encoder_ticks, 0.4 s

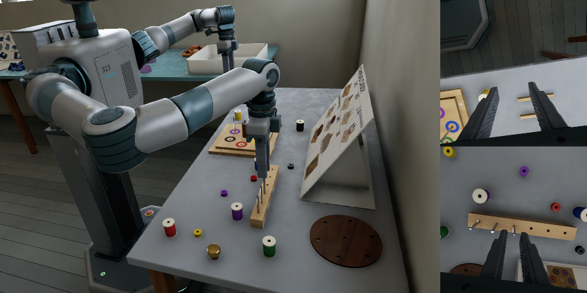R joints 89 33 -83 91 -91 96 -122, 656 -179 112, 1 0 -100, 0 100 0, 22. L joints 122 85 -108 135 -78 97 -130, 375 427 162, 0 0 -100, 0 100 0, 52. Torso joints 627. Base. Camera 810 -837 583, -33 80 -50, 94 33 -10
3056,2426,1102,3088,1008,3138,661,22,3433,3014,822,3584,1157,3157,573,52,627,0,0,2048

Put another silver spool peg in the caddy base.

3016,2425,1086,3088,974,3102,660,22,3433,3014,822,3584,1157,3157,573,52,627,0,0,2048
